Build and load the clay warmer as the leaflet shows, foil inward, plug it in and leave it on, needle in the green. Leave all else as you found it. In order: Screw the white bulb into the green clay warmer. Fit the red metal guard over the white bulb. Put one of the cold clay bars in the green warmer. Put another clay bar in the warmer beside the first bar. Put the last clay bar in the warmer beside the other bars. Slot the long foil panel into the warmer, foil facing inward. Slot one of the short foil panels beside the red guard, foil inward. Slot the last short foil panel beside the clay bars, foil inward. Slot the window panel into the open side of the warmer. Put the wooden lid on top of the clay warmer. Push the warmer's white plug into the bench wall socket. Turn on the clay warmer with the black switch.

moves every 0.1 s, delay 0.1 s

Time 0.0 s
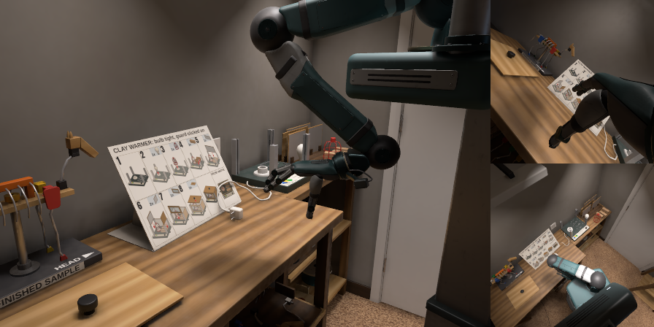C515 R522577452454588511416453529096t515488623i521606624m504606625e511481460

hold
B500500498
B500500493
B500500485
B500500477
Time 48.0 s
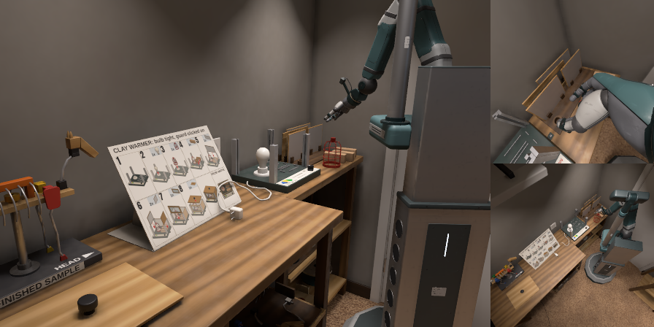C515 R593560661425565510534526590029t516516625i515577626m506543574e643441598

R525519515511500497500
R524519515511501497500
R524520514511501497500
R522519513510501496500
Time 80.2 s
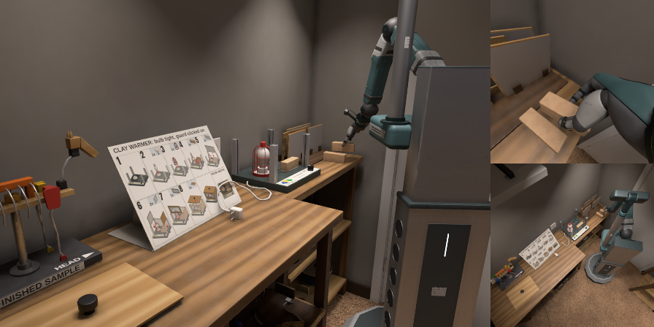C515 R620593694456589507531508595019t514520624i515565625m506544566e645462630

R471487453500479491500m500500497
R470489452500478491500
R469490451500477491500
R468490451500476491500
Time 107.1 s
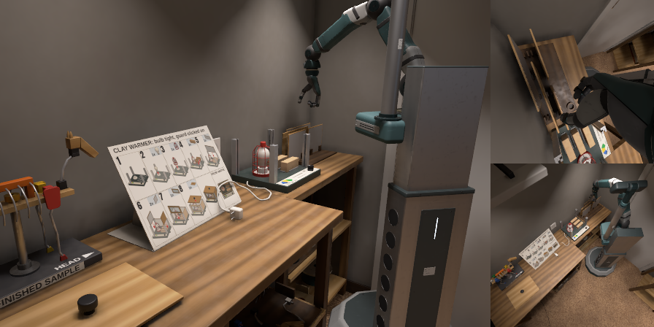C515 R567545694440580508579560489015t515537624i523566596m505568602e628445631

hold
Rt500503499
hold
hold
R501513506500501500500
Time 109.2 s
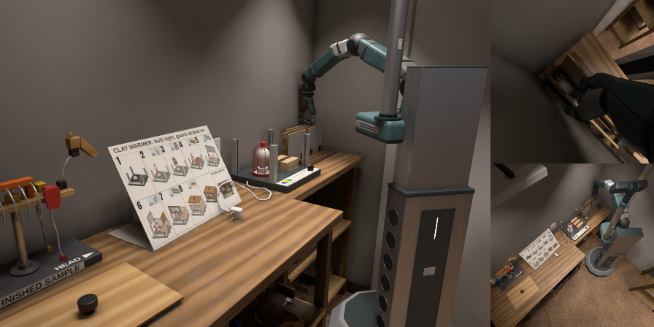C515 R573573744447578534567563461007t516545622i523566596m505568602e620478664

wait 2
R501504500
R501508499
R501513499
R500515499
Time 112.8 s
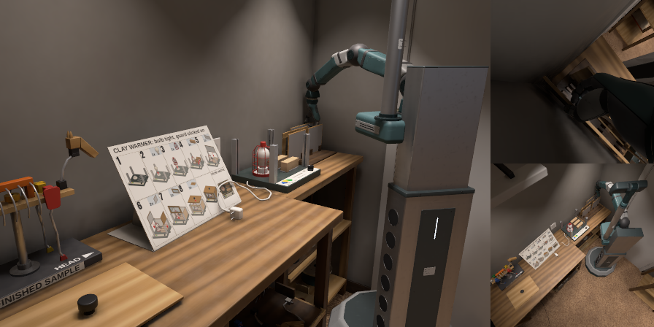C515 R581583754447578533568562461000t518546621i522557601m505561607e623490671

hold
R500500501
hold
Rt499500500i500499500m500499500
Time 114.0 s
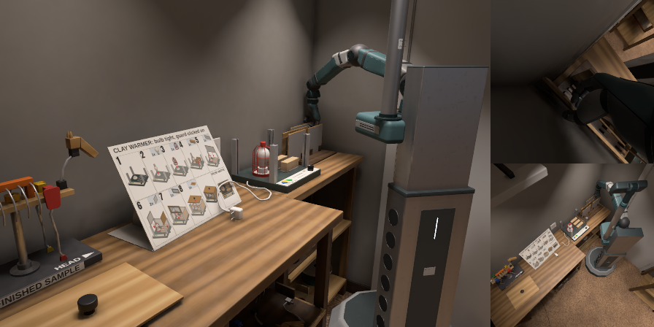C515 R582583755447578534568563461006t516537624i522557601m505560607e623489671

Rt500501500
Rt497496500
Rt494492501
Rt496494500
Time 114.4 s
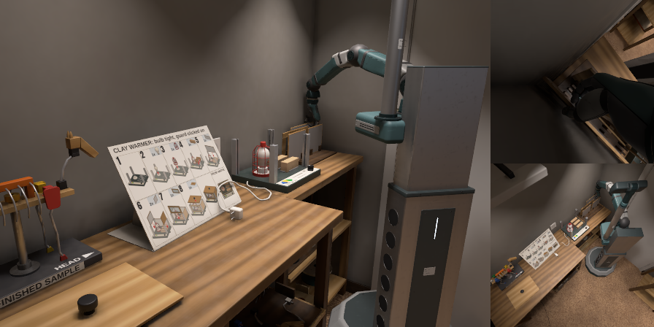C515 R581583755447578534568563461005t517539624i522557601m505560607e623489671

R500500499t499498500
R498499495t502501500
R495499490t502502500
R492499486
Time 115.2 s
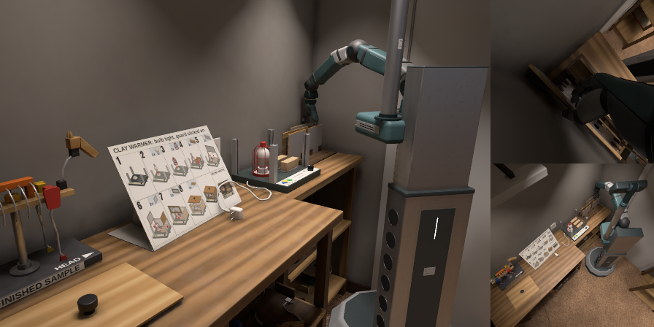C515 R576583747447578534567563461007t515537624i522557601m505560607e620483667

R494500491
R497500495500500500500
hold
hold
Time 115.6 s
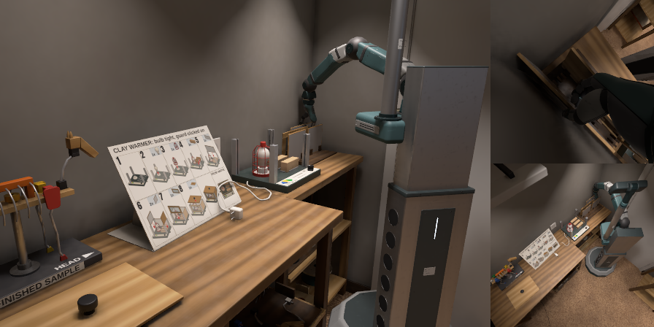C515 R574583743447578534567563461006t515537624i522557601m505560607e619482666

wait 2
Rt503519493
Rt504521492
hold
Rt504520489i500499500
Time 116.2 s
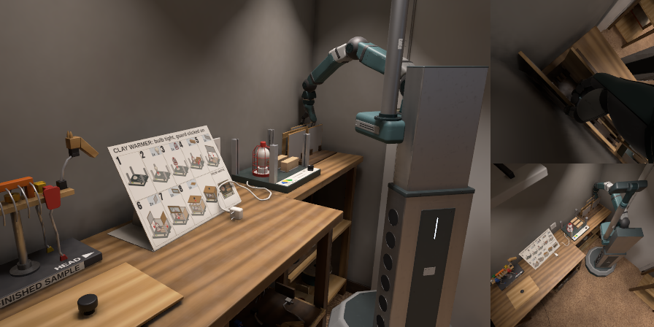C515 R574583743447578534567563461000t517546621i522558601m505561607e619482666

Rt504522487m500499500
hold
hold
Rt503519489
hold
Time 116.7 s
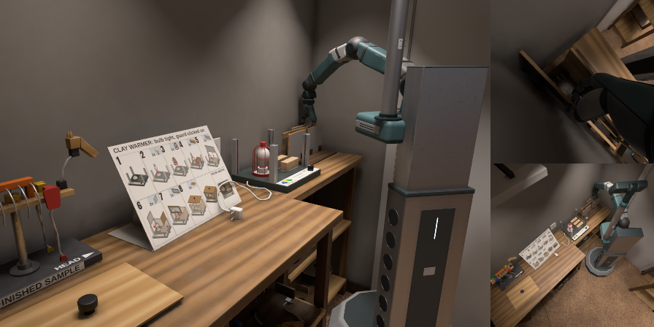C515 R574583743447578534567563461000t518549620i522560601m505562606e619482666

hold
R499493501
R499484501
R499473501
R499465500
R499456501
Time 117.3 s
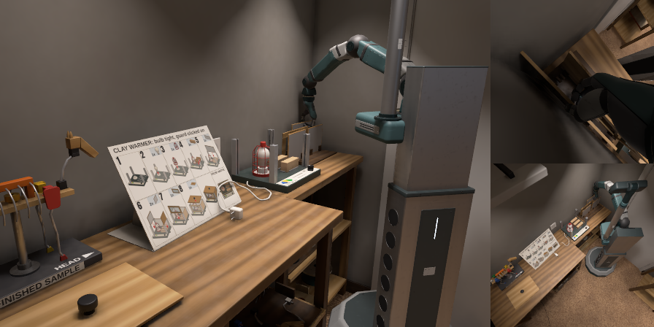C515 R574575743447578534567563461000t518549620i522560601m505563606e620477664

R499448501
R500442500
R501441499500499500500
R502441497500496500500
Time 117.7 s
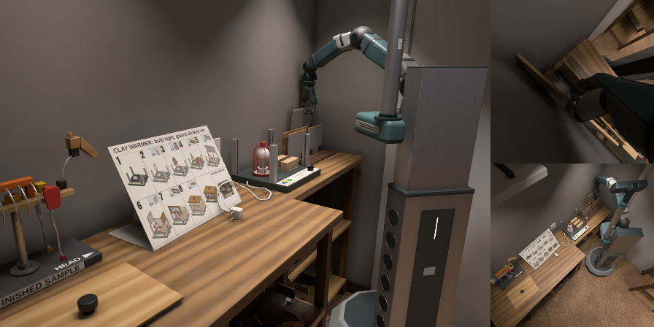C515 R574553743447578534567563461000t518549620i522560602m505563607e623469659

R506446492500491499500
R517462478499476499500
R528480464499462498500
R533492457499454498500
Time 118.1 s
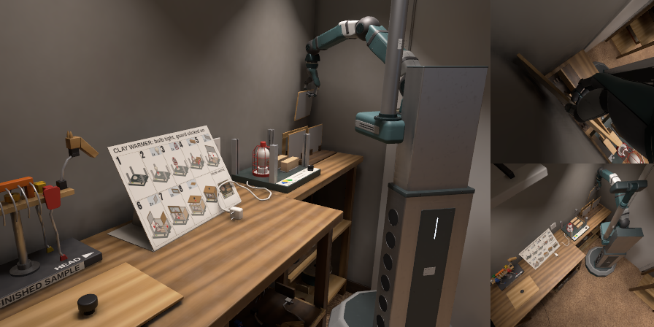C515 R578534737441578520575562479000t518549620i522560602m505563607e629456650

R532497456498452498500
R522500457498450498500
R510500459498449499500
R496499463499449499500
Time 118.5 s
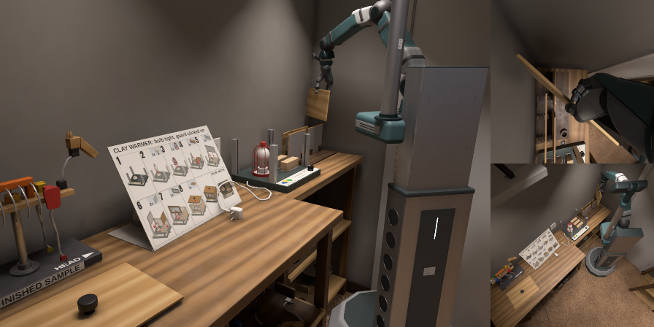C515 R589533717444580477573560532000t518549620i522560602m505563607e637446639

R484499466499449499500
R475500467499449500500
R472500468500449500500
R471499467500449500500
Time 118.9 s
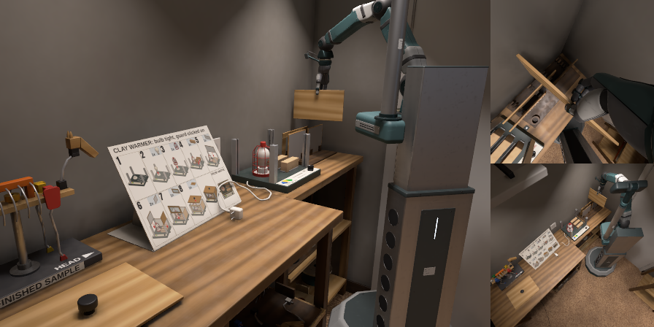C515 R583533701475580445533560573000t518549620i522560602m505563607e633445635

R472499467500449500500
R472500467500449500500
R472500467500450500500
R472499466500450500500
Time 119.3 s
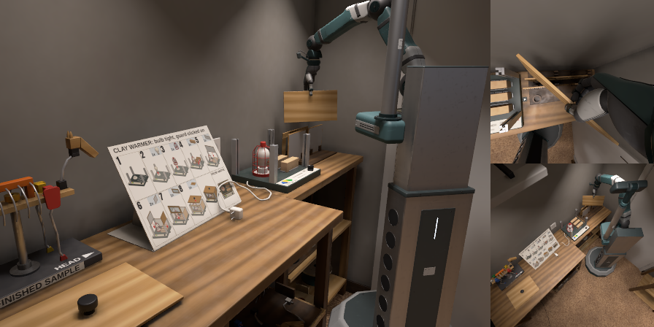C515 R573533687519580443475560576000t518549620i522560602m505563607e628445632

R473499465500450500500
R474499464500450500500
R475500464500450500500
R476500464500449500500
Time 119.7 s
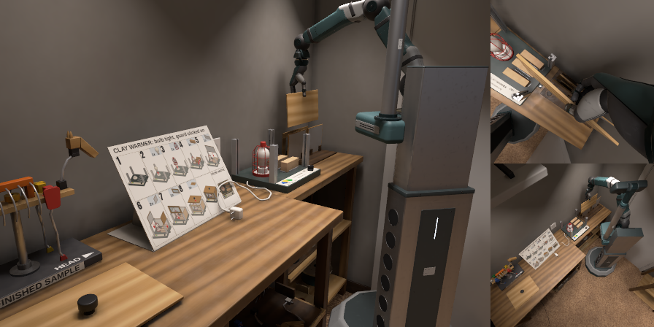C515 R563533673552580470431560539000t518549620i522560602m505563607e622446626

R476500464500449500500
R477499463500450500500
R478499463500450500500
R480499464500450500500
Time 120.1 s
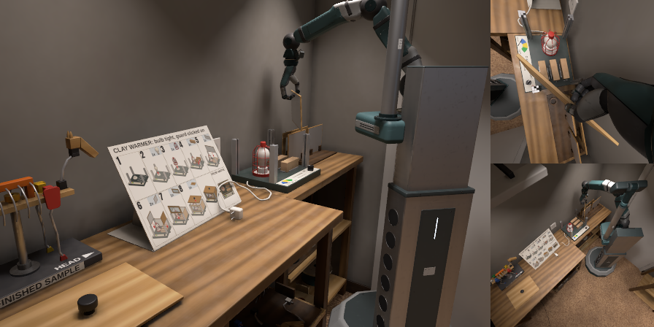C515 R553533659559580513422560482000t518549620i522560602m505563607e617446619

R480500464500450500500
R480500464500450500500
R480500465500450500500
R479499470500450500500
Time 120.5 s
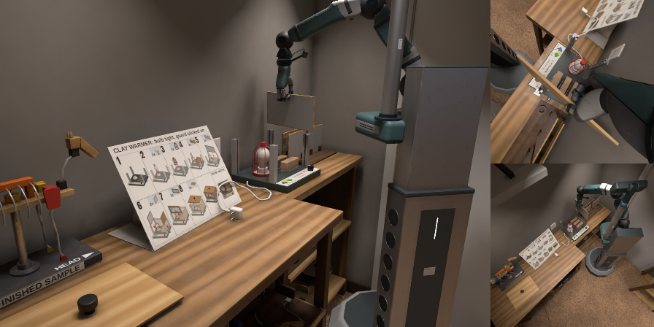C515 R543533646534580549454560435000t518549620i522560602m505563607e614446612

R477499476500450500500
R471500486500449500500
R466500495500449500500
R460500505500450501500
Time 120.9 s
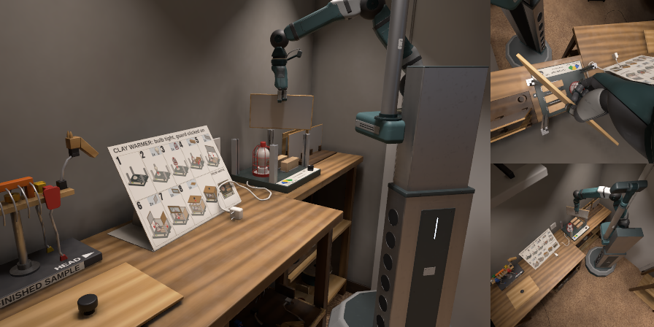C515 R530533637492580560510560421000t518549620i522560602m505563607e609448609

R458500511500450501500
R457502514500451501500
R460504513500455501500
R475506509500471501500
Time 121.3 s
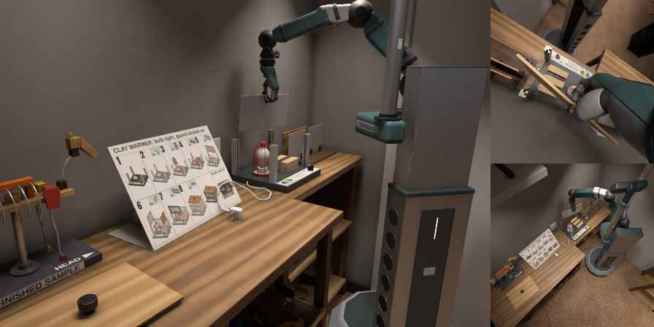C515 R511534641455580540559560447000t518549620i522560602m505563607e598458613

R491506503
R500503500
R502501499500500501500
hold
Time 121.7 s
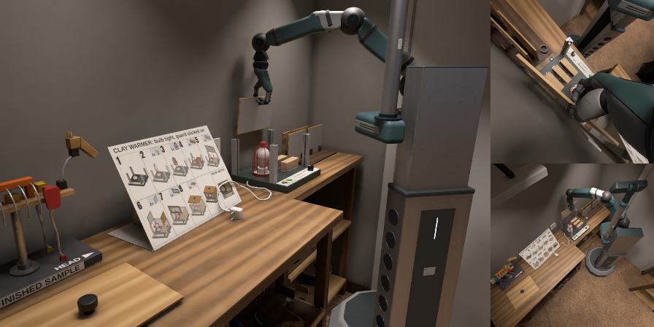C515 R506536642448579532567561458000t518549620i522560602m505563607e597459613

R500500500
hold
hold
hold
R499503499500503499500
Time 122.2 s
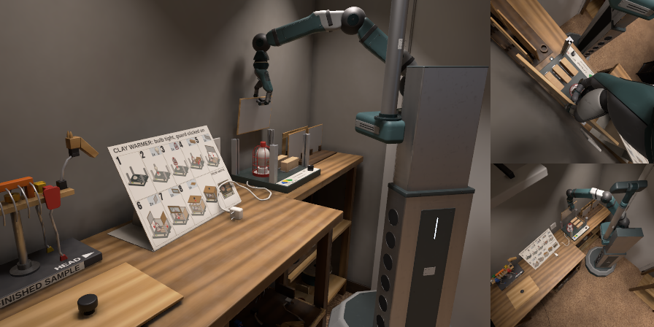C515 R506536642448579532567561458000t518549620i522560602m505563607e597459613

R498506497500506499500
R498507498
R499505499
R500502501
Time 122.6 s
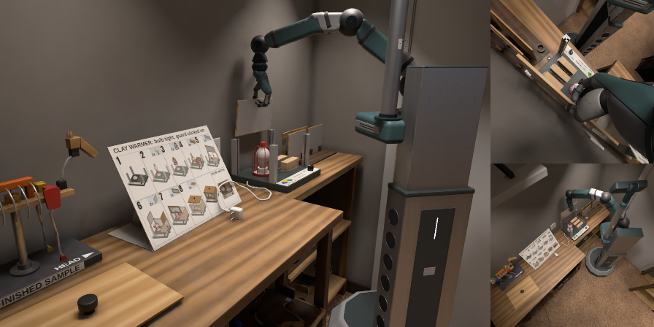C515 R505539641450580535565561454000t518549620i522560602m505563607e595461613

R500501502
R500501503
R502502503
R502503503
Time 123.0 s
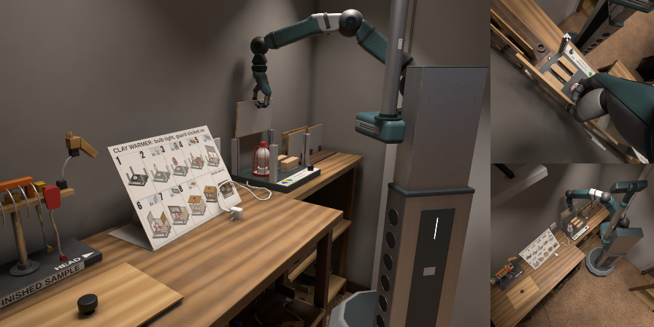C515 R505539642450580535565561454000t518549620i522560601m505563607e595461614

R502505502
R502506501
R503506501
R501508500
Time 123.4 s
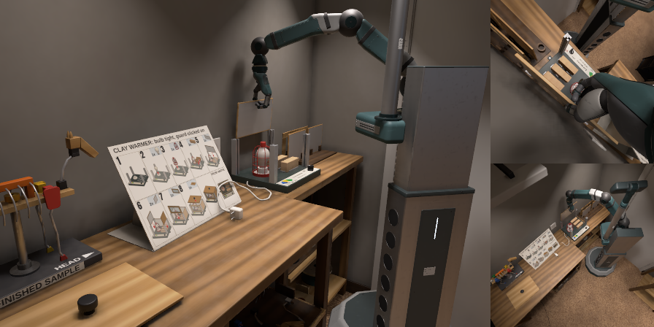C515 R506540642450579535565561455000t518549620i522559601m505563606e595461614

R499510500
R498510501500500499500
hold
R499507501
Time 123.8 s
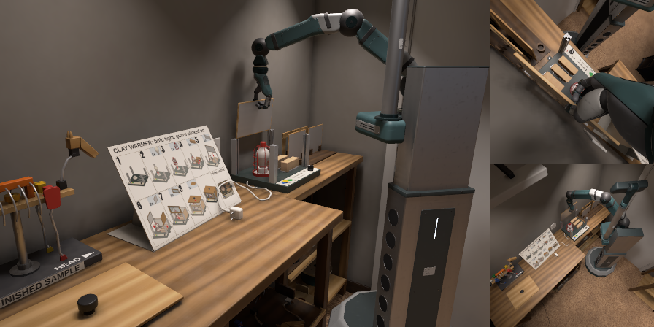C515 R506541642450580535565561454000t518548620i522558600m505562606e595462614

hold
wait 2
R499500501
R499494501
R499493501
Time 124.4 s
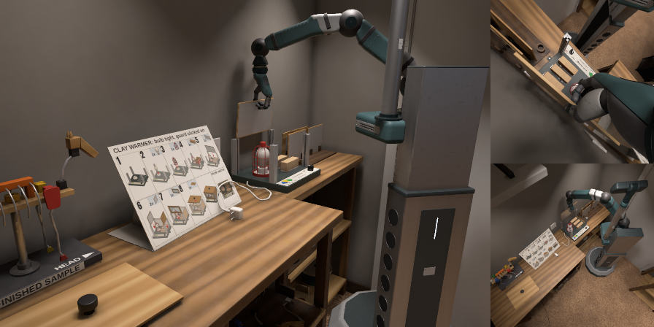C515 R506541642451580534566560454000t518548620i522559600m505562606e595462614

hold
hold
hold
hold
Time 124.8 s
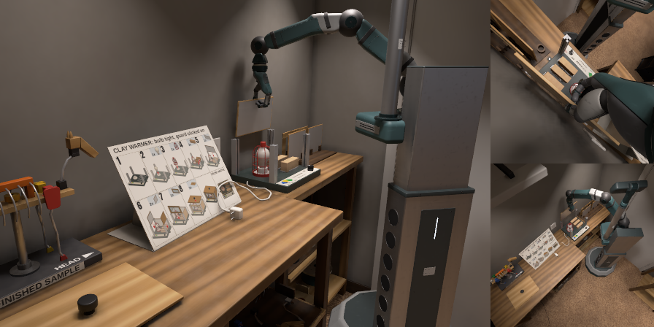C515 R506539642451580534565560454000t518548620i522559600m505562607e595461614

hold
hold
R497499499499501495500
R495498498498501490500
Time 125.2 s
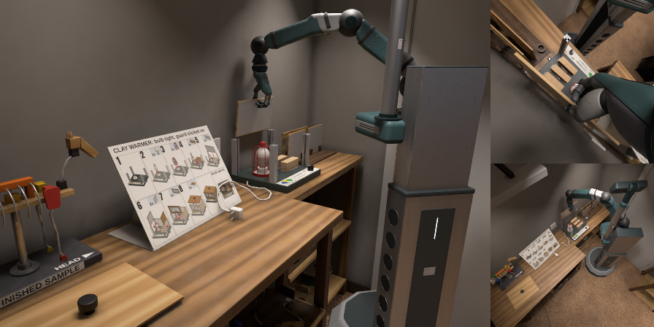C515 R506539642451580534566560454000t518548620i522559600m505562607e594463614

R495499498498501492500
hold
R502500500
R502502500500500500500
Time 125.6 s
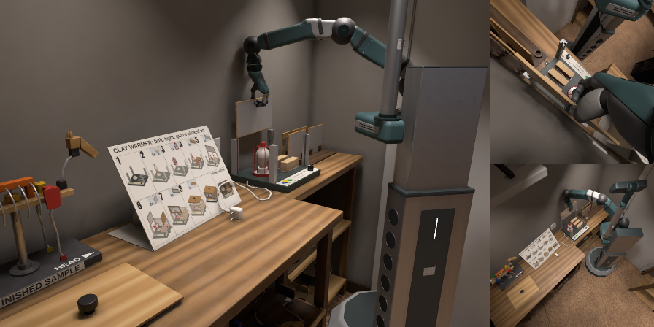C515 R504539641459585533570553452000t518548620i522559600m505562607e590468614

R501503499
R501503498
R501502497
R500502496
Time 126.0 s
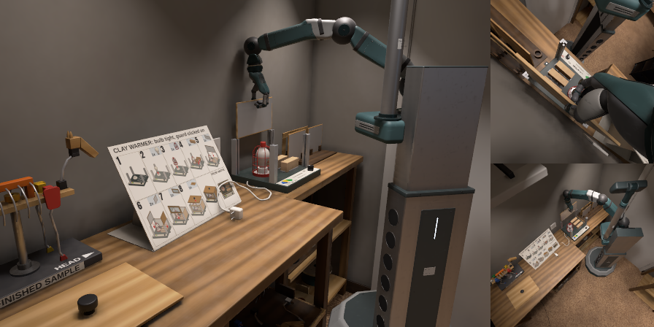C515 R505540641459585533570553452000t518548620i522559601m505562607e590468614

R499505497
R499506499
R499506501
R498507502
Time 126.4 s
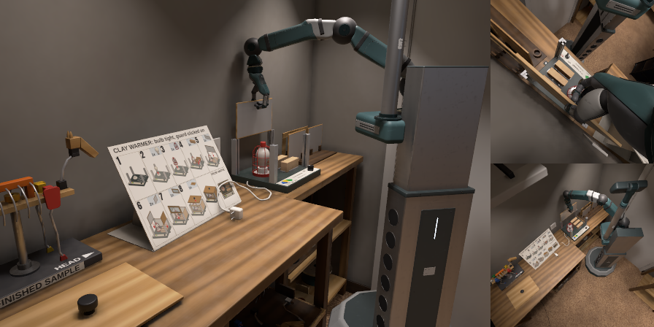C515 R505541640459585533570553452000t518548620i522559600m505562606e589468614

R498509502
R500511502
R501511501
hold
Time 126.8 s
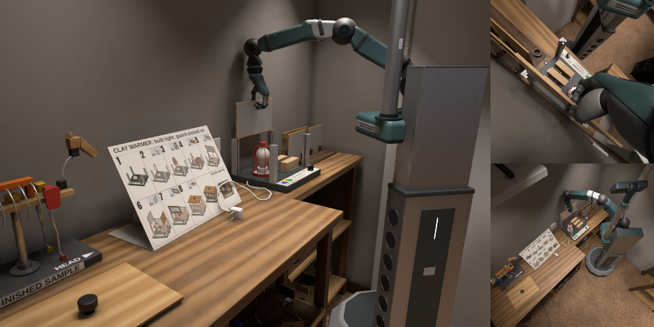C515 R505542640459585533570553452000t518548620i522558599m505562606e589469614

R499508502
hold
hold
hold
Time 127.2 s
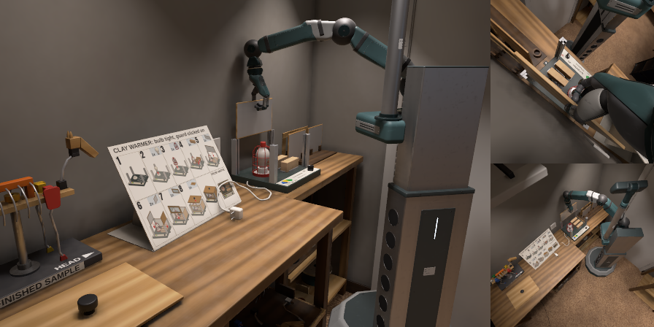C515 R505543640459585533570552452000t518548620i522559599m505562606e589469614

R499499502
R499493502
R499493501
hold
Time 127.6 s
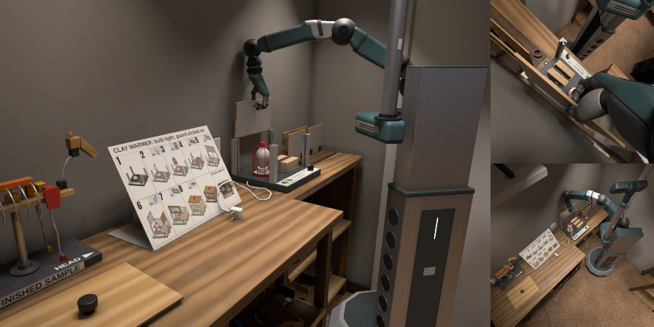C515 R504541641459585533570552452000t518548620i522559600m505563607e589469614

hold
hold
hold
hold
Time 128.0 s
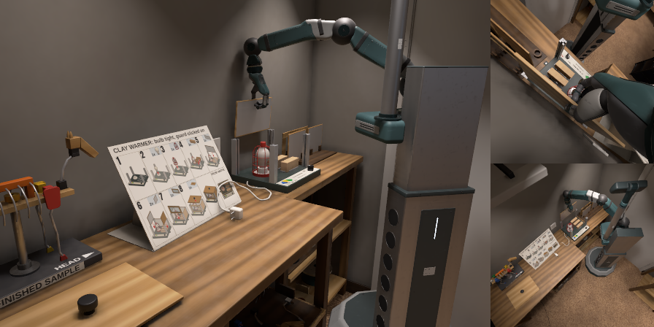C515 R504541641459585533570553452000t518548620i522559600m505563607e589469614

R501499500
hold
hold
R503500500500500501500
R506500500501500502500
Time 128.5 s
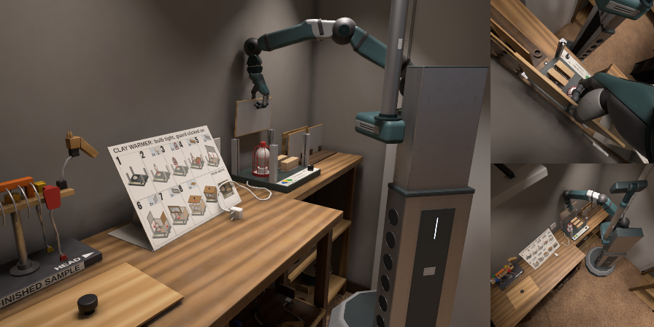C515 R505541641459585533570553452000t518548620i522559600m505563607e590468614

R507499500501501503500
R506499499501501503500
R504500499
hold
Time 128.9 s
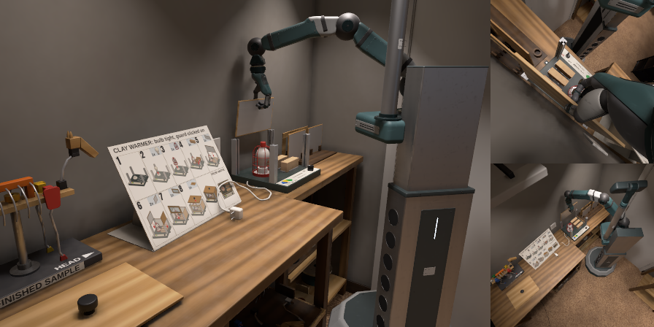C515 R507541641456583535568556452000t518548620i522559600m505563607e593463613

hold
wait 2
R500500501
hold
R499501501
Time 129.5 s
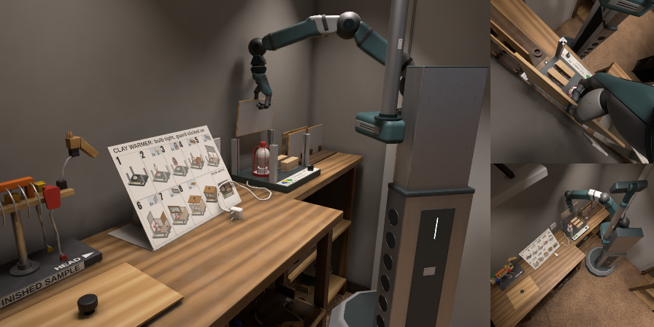C515 R507541641456583535568556452000t518548620i522559600m505563607e593464614

R500502500
R501503500
R501502500
R501501501
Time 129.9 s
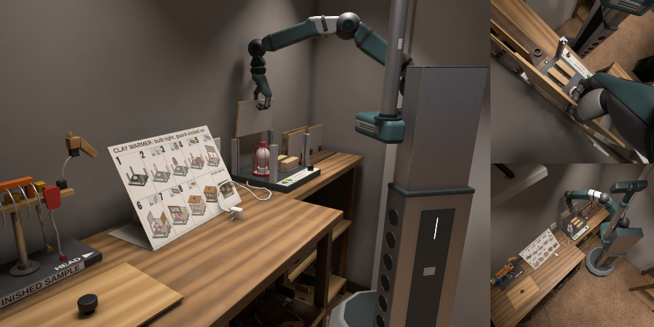C515 R507542641456583534568556452000t518548620i522559600m505563607e593464614

R502501503
R502502503
R502503501
R501503500
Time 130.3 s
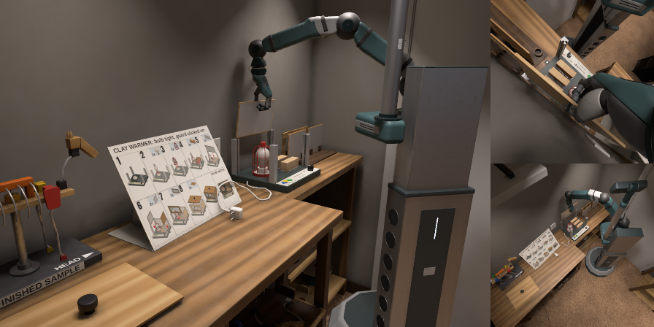C515 R507543642456583534568556452000t518548620i522559600m505563607e593464614

R500503499
R500504499
R500504499
hold
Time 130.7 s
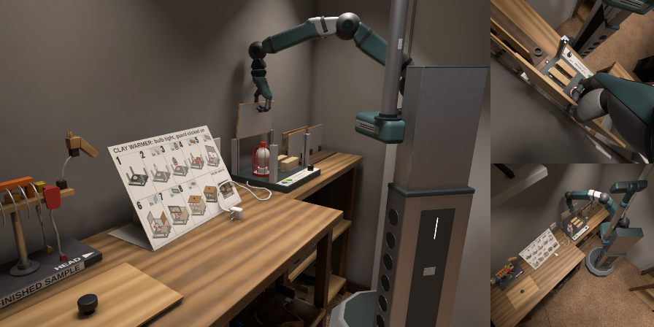C515 R507545642456583534568556452000t518548620i522559600m505563607e593465614

hold
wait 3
R499503501
R497507501
R495512502
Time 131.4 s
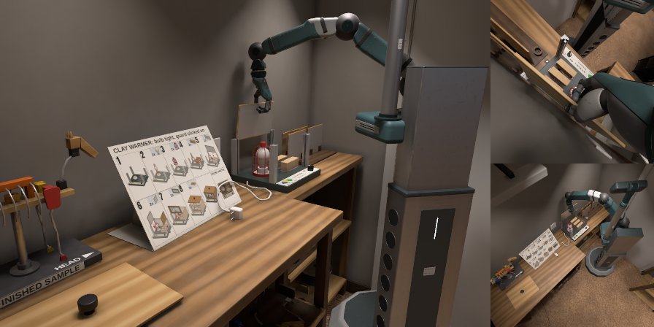C515 R507546642456583534568556452000t518548620i522559600m505563607e592466614

R495515502
R495517502
R495520502
R496525501500500501500
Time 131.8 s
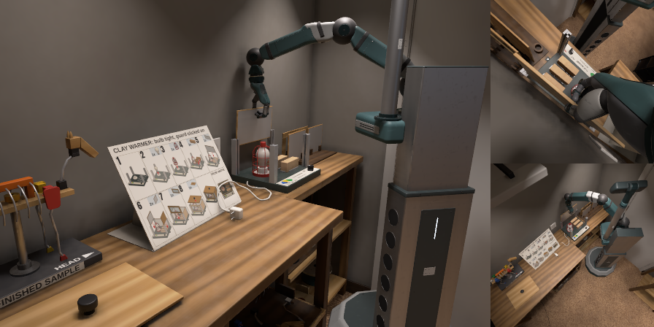C515 R505553642456583534568555452000t518548620i522559600m505563606e589470615

R497529501
R499531500
R500533500
R499534500
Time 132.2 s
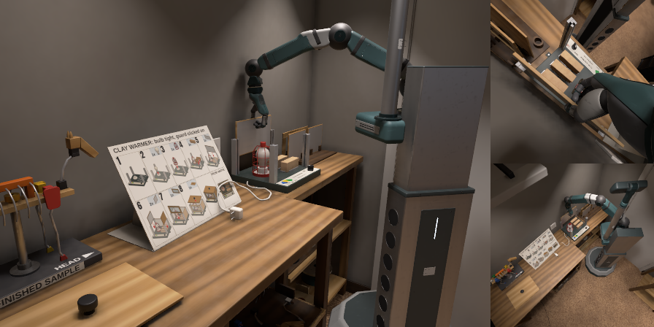C515 R504565643456583534568556452000t518549620i522560600m505564606e586475616

R499532500
R500525500
R500517500
R500511500
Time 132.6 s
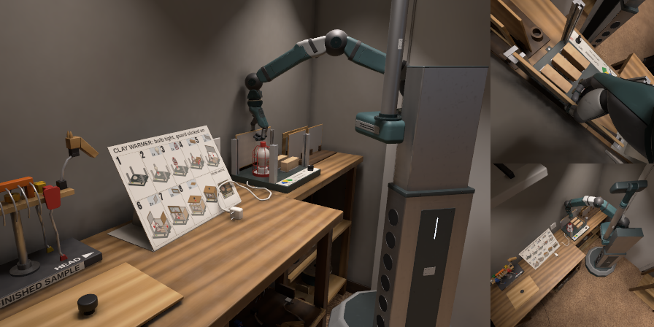C515 R504577643456583534568556452000t518549620i522560600m505564607e583480617

R499506500
hold
hold
hold
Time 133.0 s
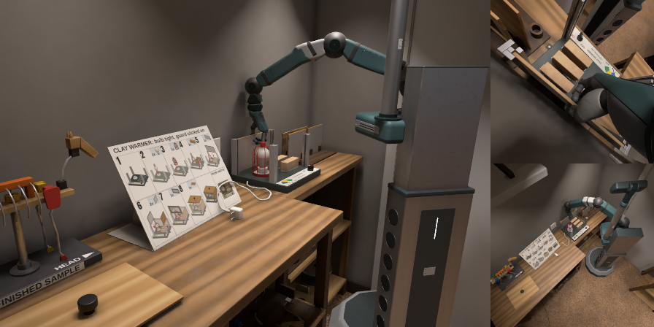C515 R504580643456583534568556452000t518549620i522560600m505564607e582481617

Rt497490504i500499500m500499500
Rt495485505
Rt494481505
Rt497490502
Rt501504499
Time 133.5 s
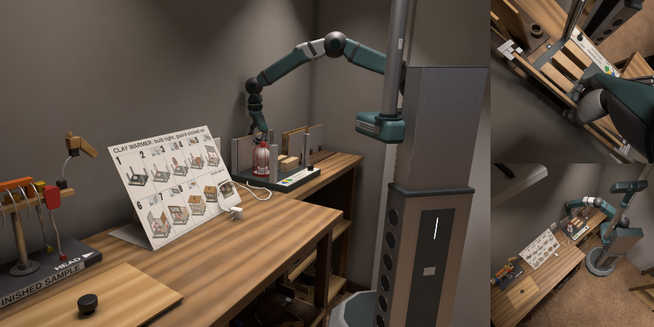C515 R504579643456583534568556452014t513532625i522560601m505564607e583481616

Rt503510498
hold
Rt502505498
Rt501503499
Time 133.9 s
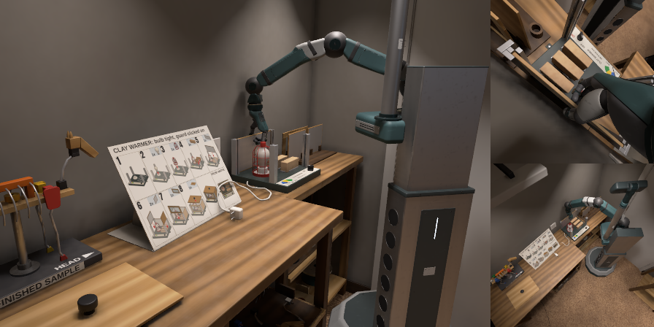C515 R504579643456583535567556452004t516542622i522560601m505564607e583481616

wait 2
R501495500
R502488499
R502478499
R504470500500501500500t500499500
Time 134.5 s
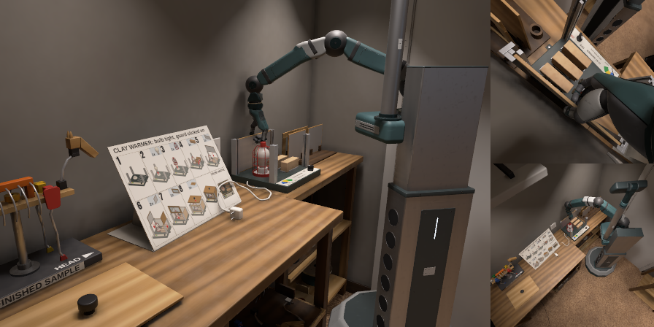C515 R504576642455583535567556452003t516543622i522559601m505563607e584478616

R513465504500504500500t499499501i500501500m500501500
R526466509500509500500t499498501
R539472517501516500500
R547479524501523500500
